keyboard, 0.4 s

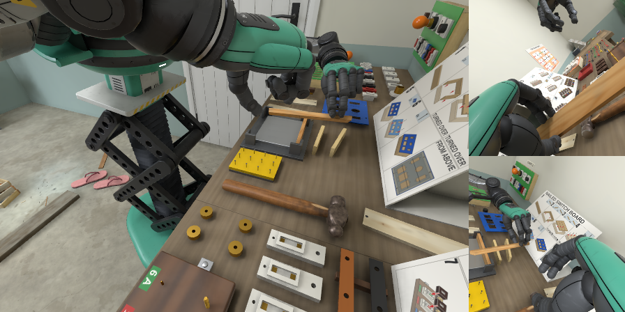R 47 129 284, 21 91 35, 88 -33 34, 29, tips 15 25 124, 24 68 125, 6 69 125, -10 40 66, -21 39 59. L 218 237 446, 0 77 -64, 20 63 75, 24, tips 15 -28 124, 24 -67 125, 6 -67 125, -10 -42 56, -22 -42 51. Base. Camera 1185, -1 62 78, 100 2 0

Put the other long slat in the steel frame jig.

R> d21 f12 w35 i4 q14 l7 thumb 0 -1 1 L> a6 r8 w5 k4 j1 x15
